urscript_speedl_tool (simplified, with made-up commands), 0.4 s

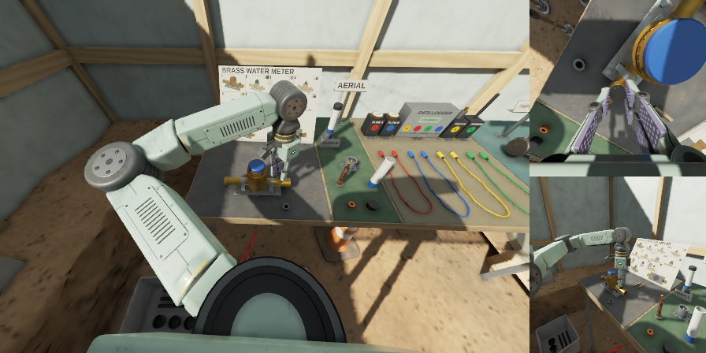R 51 439 390, 0 100 0, -61 0 79, 23. Camera 521, 0 76 65, 100 0 0

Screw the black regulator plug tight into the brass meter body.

speedl(in_tool([0.000, 0.000, 0.000, 0.00, 0.00, 0.00]), a=5)
rq_move(174)
